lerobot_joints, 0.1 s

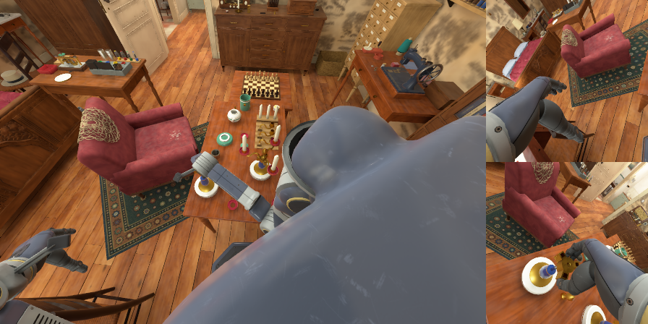R joints -23 4 14 95 -15 -65 24, 485 -175 203, 0 0 -100, 97 -24 0, 44, tips 15 19 124, 23 78 125, 6 78 125, -10 42 56, -22 42 51. L joints 35 16 -26 126 12 -103 -1, 421 240 385, 0 0 -100, -100 0 0, 96, tips 15 12 123, 21 -106 124, 4 -106 125, -13 -107 122, -28 -104 102. Torso joints 804. Base. Head -45 57. Camera 83 -49 872, 38 -38 -84, -71 -71 0
{"right_j1.pos": -22.7, "right_j2.pos": 3.9, "right_j3.pos": 14.2, "right_j4.pos": 95.3, "right_j5.pos": -15.4, "right_j6.pos": -65.0, "right_j7.pos": 24.1, "right_grip.pos": 46, "right_thumb_x.pos": 15.0, "right_thumb_y.pos": 18.6, "right_thumb_z.pos": 124.3, "right_index_x.pos": 23.4, "right_index_y.pos": 77.6, "right_index_z.pos": 125.4, "right_middle_x.pos": 6.2, "right_middle_y.pos": 77.9, "right_middle_z.pos": 125.1, "right_ring_x.pos": -10.4, "right_ring_y.pos": 41.9, "right_ring_z.pos": 56.0, "right_little_x.pos": -21.9, "right_little_y.pos": 42.0, "right_little_z.pos": 50.8, "left_j1.pos": 35.3, "left_j2.pos": 15.6, "left_j3.pos": -26.3, "left_j4.pos": 126.4, "left_j5.pos": 11.7, "left_j6.pos": -103.0, "left_j7.pos": -1.0, "left_grip.pos": 100, "left_thumb_x.pos": 15.1, "left_thumb_y.pos": 12.0, "left_thumb_z.pos": 123.1, "left_index_x.pos": 21.1, "left_index_y.pos": -105.7, "left_index_z.pos": 124.2, "left_middle_x.pos": 4.0, "left_middle_y.pos": -106.2, "left_middle_z.pos": 125.3, "left_ring_x.pos": -12.5, "left_ring_y.pos": -106.9, "left_ring_z.pos": 121.5, "left_little_x.pos": -28.1, "left_little_y.pos": -104.4, "left_little_z.pos": 102.2, "t1.pos": 804.4, "forward.pos": 0.0, "left.pos": 0.0, "turn_left.pos": 0.0, "pan.pos": -45.0, "tilt.pos": 57.3}

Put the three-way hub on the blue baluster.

{"right_j1.pos": -22.2, "right_j2.pos": 4.3, "right_j3.pos": 14.3, "right_j4.pos": 92.5, "right_j5.pos": -14.3, "right_j6.pos": -61.8, "right_j7.pos": 22.6, "right_grip.pos": 31, "right_thumb_x.pos": 17.1, "right_thumb_y.pos": 47.1, "right_thumb_z.pos": 116.3, "right_index_x.pos": 21.8, "right_index_y.pos": 61.7, "right_index_z.pos": 122.5, "right_middle_x.pos": 5.4, "right_middle_y.pos": 63.1, "right_middle_z.pos": 121.2, "right_ring_x.pos": -10.6, "right_ring_y.pos": 42.1, "right_ring_z.pos": 55.8, "right_little_x.pos": -21.5, "right_little_y.pos": 42.0, "right_little_z.pos": 50.7, "left_j1.pos": 35.3, "left_j2.pos": 15.6, "left_j3.pos": -26.3, "left_j4.pos": 126.5, "left_j5.pos": 11.7, "left_j6.pos": -103.0, "left_j7.pos": -1.0, "left_grip.pos": 100, "left_thumb_x.pos": 15.1, "left_thumb_y.pos": 12.0, "left_thumb_z.pos": 123.1, "left_index_x.pos": 21.1, "left_index_y.pos": -105.7, "left_index_z.pos": 124.2, "left_middle_x.pos": 4.0, "left_middle_y.pos": -106.2, "left_middle_z.pos": 125.3, "left_ring_x.pos": -12.5, "left_ring_y.pos": -106.9, "left_ring_z.pos": 121.5, "left_little_x.pos": -28.1, "left_little_y.pos": -104.4, "left_little_z.pos": 102.2, "t1.pos": 804.5, "forward.pos": -0.1, "left.pos": 0.0, "turn_left.pos": 0.0, "pan.pos": -44.9, "tilt.pos": 57.3}
